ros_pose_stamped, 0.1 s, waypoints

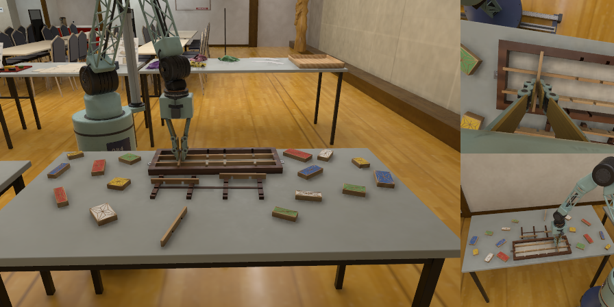R 631 14 43, -1 0 -100, 69 72 -1, 7. Base. Camera 1623 -698 585, -65 65 -41, 71 71 0
pose: {position: {x: 0.6315, y: 0.0144, z: 0.0435}, orientation: {x: -0.372, y: -0.928, z: 0.002, w: 0.002}}
gripper: {position: 0.0067}
base: {forward: 0.0000, left: 0.0000, turn_left: 0.000}

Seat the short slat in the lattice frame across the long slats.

pose: {position: {x: 0.6349, y: 0.0148, z: 0.0419}, orientation: {x: -0.372, y: -0.928, z: 0.000, w: -0.001}}
gripper: {position: 0.0000}
base: {forward: 0.0001, left: 0.0001, turn_left: 0.000}
